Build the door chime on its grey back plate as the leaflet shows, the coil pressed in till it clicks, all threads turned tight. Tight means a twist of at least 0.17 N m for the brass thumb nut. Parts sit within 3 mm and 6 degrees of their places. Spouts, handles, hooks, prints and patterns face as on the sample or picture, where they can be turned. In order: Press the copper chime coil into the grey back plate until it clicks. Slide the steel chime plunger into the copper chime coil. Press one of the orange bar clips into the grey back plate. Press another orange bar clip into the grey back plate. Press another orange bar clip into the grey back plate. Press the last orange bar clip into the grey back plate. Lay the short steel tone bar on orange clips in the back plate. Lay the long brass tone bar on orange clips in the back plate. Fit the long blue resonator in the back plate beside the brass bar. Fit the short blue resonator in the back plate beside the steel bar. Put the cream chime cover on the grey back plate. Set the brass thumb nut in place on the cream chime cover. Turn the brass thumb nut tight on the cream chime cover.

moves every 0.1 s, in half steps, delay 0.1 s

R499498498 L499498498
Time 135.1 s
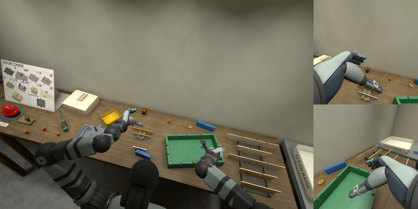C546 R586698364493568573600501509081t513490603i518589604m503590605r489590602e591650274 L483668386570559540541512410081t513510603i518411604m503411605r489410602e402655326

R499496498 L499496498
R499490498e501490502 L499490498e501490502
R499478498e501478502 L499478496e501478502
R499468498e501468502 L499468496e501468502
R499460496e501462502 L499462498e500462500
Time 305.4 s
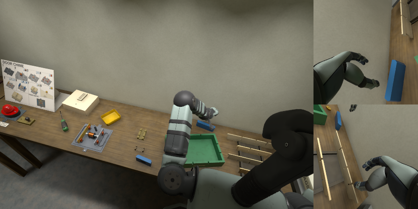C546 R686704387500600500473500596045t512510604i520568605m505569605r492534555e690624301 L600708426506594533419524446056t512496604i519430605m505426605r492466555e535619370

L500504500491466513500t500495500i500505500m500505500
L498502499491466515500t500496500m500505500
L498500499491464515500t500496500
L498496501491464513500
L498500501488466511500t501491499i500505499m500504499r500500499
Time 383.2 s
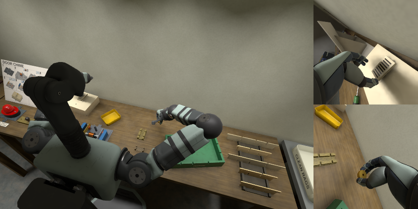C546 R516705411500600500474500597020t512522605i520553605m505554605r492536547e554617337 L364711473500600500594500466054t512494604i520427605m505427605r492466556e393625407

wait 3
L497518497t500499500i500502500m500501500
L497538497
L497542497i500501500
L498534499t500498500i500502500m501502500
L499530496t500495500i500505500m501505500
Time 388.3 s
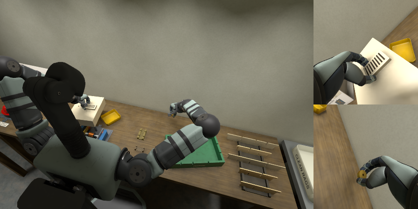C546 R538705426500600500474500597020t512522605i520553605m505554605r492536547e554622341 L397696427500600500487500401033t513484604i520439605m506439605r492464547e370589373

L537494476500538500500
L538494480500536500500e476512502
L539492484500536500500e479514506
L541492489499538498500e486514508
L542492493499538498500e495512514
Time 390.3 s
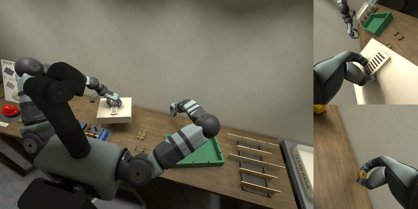C546 R538705426500600500474500597020t512522604i520553606m506555605r492536547e554622341 L444691426500600500400500496033t514484604i520438605m506439605r492464547e377599389

L544492503500536500500
L537492501500532500500
L527494499502524499500
L514494498502514499500
hold
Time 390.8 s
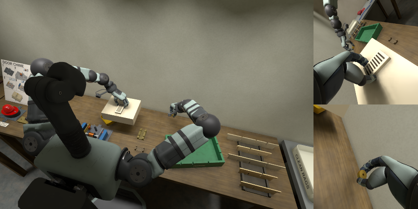C546 R539705426500600500474500597020t512522604i520553606m506555605r492536547e554622341 L453690427500600500403500524033t514484604i520438605m506439605r492464547e387603394

L498496499
hold
hold
hold
hold
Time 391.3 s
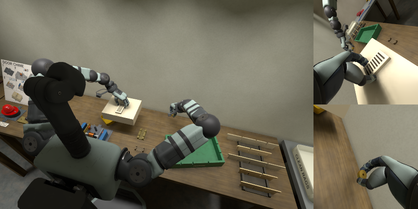C546 R538705426500600500474500597020t512522604i520553606m506555605r492536547e554622341 L454689427500600500403500525033t514484604i520438605m506439605r492464547e388604394

Rt504516496m499493498
hold
Lt502466487
hold
hold
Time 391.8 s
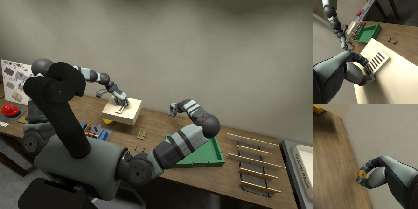C546 R539705426500600500474500597020t514521604i520553606m505554605r492536547e554622341 L454689427500600500403500525033t514484604i520438605m506438605r492464547e388604394

B500502500
Rt501517495m500495498 B498509500
B497520500
B495532500
L485496498499500498500 B493542500
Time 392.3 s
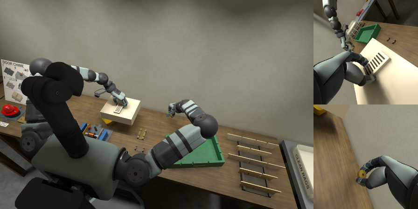C546 R534705426499600500474500597020t514522604i520553606m505554605r492536547e550622341 L450689428499600500403499525033t513484604i520438605m506438605r492464547e384604395

B491549500
R493496498499500498500 B491556500
B490561500
B489565500
B488567500
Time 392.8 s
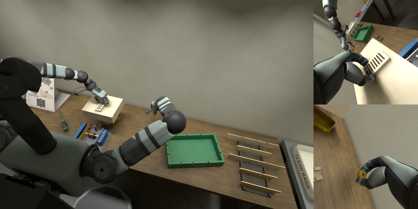C546 R504705429501600500474500597020t514522604i520553606m505554605r492536547e523621344 L419689430500600500403500525033t513484604i520438605m506438605r492464547e356604397

B489568500
B489567500
B489564500
Rt500517495 B490558500
B492550500
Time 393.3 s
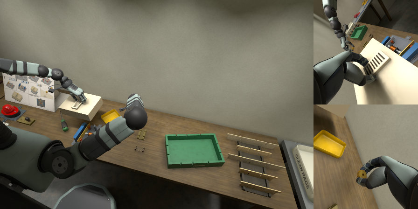C546 R468705432501600500474501597020t514522604i520553606m505554605r492536547e487621347 L383689434500600500403500525033t513484604i520438605m506438605r492464547e320604400

B493542500
B494534499
B496524499
B498514500
hold
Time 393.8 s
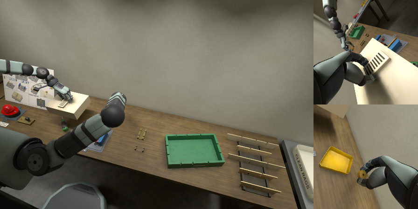C546 R449705434501600500474501597020t512522604i520553606m505555605r492536547e466621349 L364689435500600500403500526033t513484604i520438605m506438605r492464547e299604403

hold
Rt503516495m500493497
hold
hold
hold
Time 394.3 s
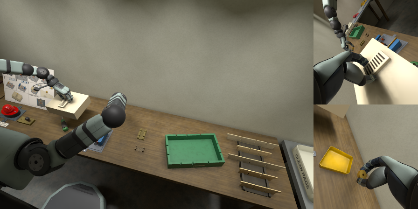C546 R450705434500600500474500597020t512522604i520553606m506555605r492536547e464621349 L365689435500600500403500526033t513484604i520438605m506438605r492464547e298604403

L517504477
L544510455
L566516435
L577516424
L580514419
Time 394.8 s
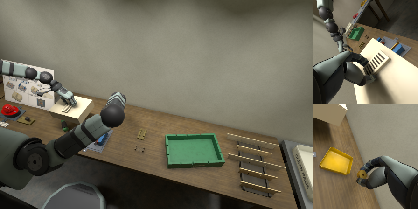C546 R449705434501600500474500597020t512522604i520553606m506554605r492536547e464621349 L374693426500600500403500526033t513484604i520438605m506438605r492464547e303603402

L578508420
L578500420
L576494420
L568500428
L555510442
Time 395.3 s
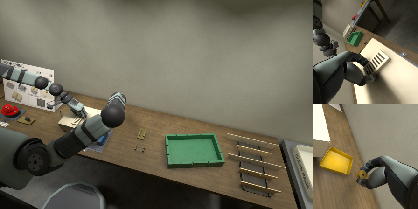C546 R449705434501600500474500597020t512522604i520553606m506554605r492536547e464621349 L396695406499600501403499525033t513484604i520438605m506438605r492464547e319602398

L537526459
L521538476
L508542490
L501536496
L497518497
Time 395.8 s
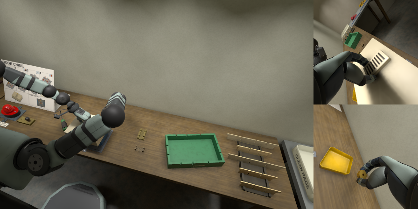C546 R449705434501600500474500597020t512522604i520553606m506554605r492536547e464621350 L403704399499600501403499525033t513484604i520438605m506438605r492464547e330606397

hold
hold
Rt503517495
hold
hold
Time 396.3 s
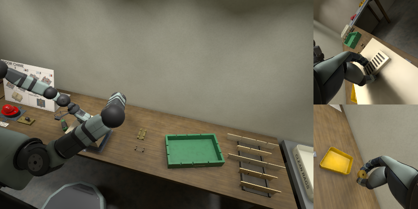C546 R449705434501600500474500597020t513522604i520553606m506554605r492536547e464621349 L403705398499600501403499526033t513484604i520438605m506438605r492464547e331608397

L497514503500498500500
L496530507501496502500
L495540505
L497540503
L498538499
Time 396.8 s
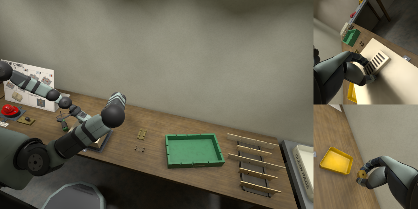C546 R449705434501600500474500597020t513522604i520553606m506554605r492536547e464621350 L403712400498600501403498524033t513484604i520438605m506438605r492464547e333611399

L497530497
L497516497
Lt504466487m498518492
hold
hold
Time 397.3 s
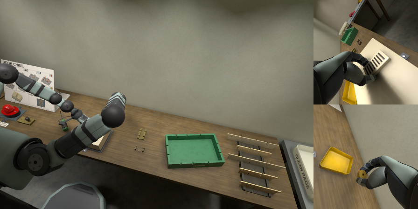C546 R449705434501600500474500597020t513522604i520553606m506554605r492536547e464621349 L403718400498600501403498524033t513484604i520438605m506438605r492464547e336616401

hold
L498502501498500501500
L501508502496502501500
L500512500
L498512499
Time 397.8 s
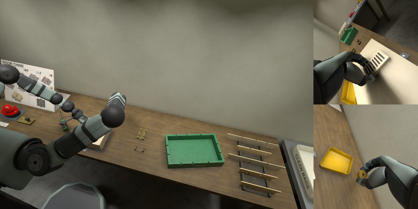C546 R449705434501600500474500597020t513522604i520553606m506554605r492536547e464621349 L404720400498600499403498525033t514484604i520438605m505439605r492464547e336618402

L498510499
L498512499e499520511
L498512499e499518511
L494514500t502465487m500516494e504518507
L496516499
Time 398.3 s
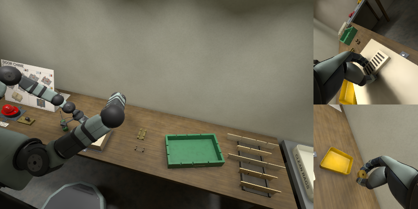C546 R449704433501600500474500597020t513522604i520553606m506554605r492536547e464621350 L404722400498600499403498525033t514484604i520439605m505439605r492464547e336621403

hold
hold
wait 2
L494506500
L494496500
L496486499
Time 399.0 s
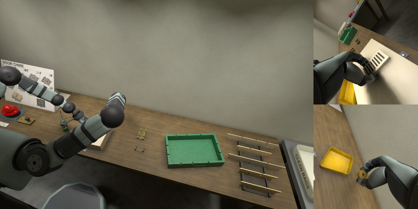C546 R449705434501600500474500597020t513522604i520553606m506554605r492536547e464622350 L404722400497600499403498525033t514484604i520439605m506439605r492464547e336621403

Rt501516496 L498474499
L496468499
L496474499
L499494496500504500500
L500512494500508500500
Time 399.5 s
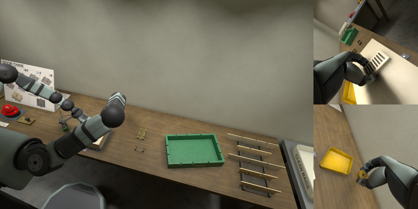C546 R449705434501600500474500597020t513521604i520553606m506554605r492536547e464621349 L403717400498600500403498525033t514484604i520439605m506439605r492464547e335617402

L499512496500506500500
hold
L497498497
hold
L497496497
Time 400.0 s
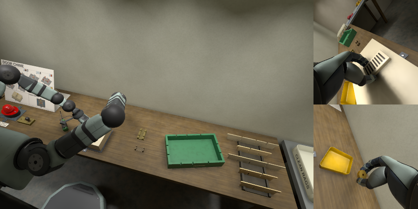C546 R449705434501600500474500597020t512521604i520553606m506554605r492536547e464621349 L404719400498600500404498528033t514484604i520439605m506439605r492464547e336619402

hold
hold
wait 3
L496498499499498502500t504465487m499517494
L494502502499496502500
L496508501
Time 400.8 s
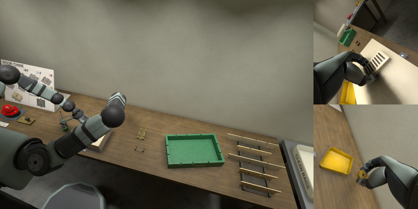C546 R449705434501600500474500597020t512521604i520553606m506554605r492536547e464621349 L404719400497600499404497528033t514484604i520439605m506439605r492464547e336619402

L496510499
L498512499
L498512499
Rt503517495m500494498
hold
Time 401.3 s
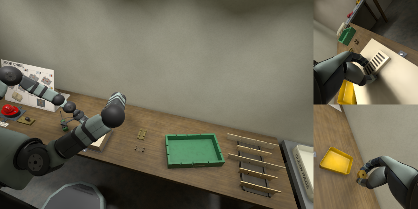C546 R449705434501600500474500597020t512521604i520553606m506554605r492536547e464621349 L403723400497600499404497527033t514484604i520439605m505439605r492464547e337621403

hold
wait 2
Lt502481495i499509498m500509497
Lt500501500i500501500m500501500
Li500499500m500499500
hold
